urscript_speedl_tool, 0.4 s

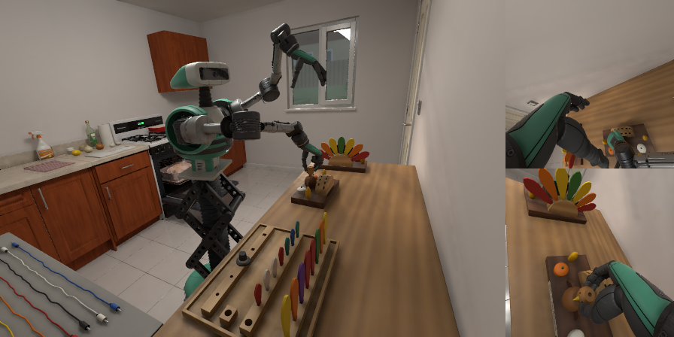R 250 394 1069, -7 100 -1, 97 7 21, 28, tips 16 23 125, 24 66 125, 6 65 125, -10 43 56, -22 41 51. L 222 9 1007, 0 100 0, -97 0 24, 96, tips 15 12 123, 21 -106 124, 4 -106 125, -13 -107 122, -28 -104 102. Base. Camera 1402, -3 33 94, 100 8 0

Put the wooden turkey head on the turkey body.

speedl(in_tool([-0.001, 0.001, 0.021, 0.00, 0.00, 0.00]), a=5) # right
rq_move(221) # right
set_thumb([0.000, 0.000, 0.000]) # right
set_index([0.000, 0.000, 0.000]) # right
set_middle([0.000, 0.000, 0.000]) # right
set_ring([0.000, 0.000, 0.000]) # right
set_little([0.000, 0.000, 0.000]) # right
speedl(in_tool([0.000, 0.000, 0.000, 0.00, 0.00, 0.00]), a=5) # left
rq_move(0) # left
set_thumb([0.000, 0.000, 0.000]) # left
set_index([0.000, 0.000, 0.000]) # left
set_middle([0.000, 0.000, 0.000]) # left
set_ring([0.000, 0.000, 0.000]) # left
set_little([0.000, 0.000, 0.000]) # left
set_base([0.000, 0.000, 0.000])
